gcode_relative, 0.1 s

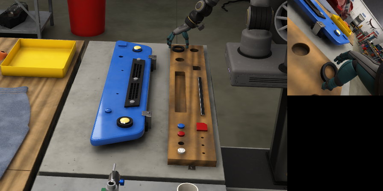R 389 -167 22, 0 0 -100, 100 0 0, 69, tips 12 -2 105, 18 80 106, 3 80 105. Base. Camera 453 1943 969, 4 -86 -50, -100 -6 2

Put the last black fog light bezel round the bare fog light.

G91 G1 X0.1 Y-0.1 Z-0.9 A0.0 B0.0 C0.0 S69.1
